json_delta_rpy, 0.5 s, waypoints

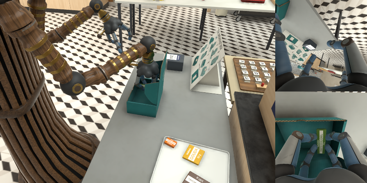R 584 89 76, 3 11 -99, 87 48 8, 42, tips 0 -32 178, 31 2 178, 2 30 178, -30 -2 178. L 447 421 212, 55 5 -83, -83 13 -54, 61, tips 0 41 179, 146 0 157, 0 -40 179, -146 0 158. Base. Camera 485 -975 841, 3 80 -60, 100 -4 0

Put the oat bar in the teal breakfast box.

{"right": {"position": {"x": 0.1, "y": -0.7, "z": -37.1}, "grip": 0.14, "thumb": {"thumb_x": 1.0, "thumb_y": 7.1, "thumb_z": -3.1}, "index": {"index_x": -13.0, "index_y": -9.7, "index_z": -6.0}, "middle": {"middle_x": -9.7, "middle_y": -11.0, "middle_z": -5.0}, "ring": {"ring_x": 11.2, "ring_y": 9.7, "ring_z": -5.1}}, "left": {"position": {"x": 0.0, "y": 0.0, "z": 0.1}, "thumb": {"thumb_x": 0.0, "thumb_y": -0.1, "thumb_z": 0.2}, "index": {"index_x": 0.5, "index_y": 0.0, "index_z": -0.3}, "middle": {"middle_x": 0.1, "middle_y": -0.4, "middle_z": 0.1}, "ring": {"ring_x": 0.0, "ring_y": 0.1, "ring_z": 0.0}}}
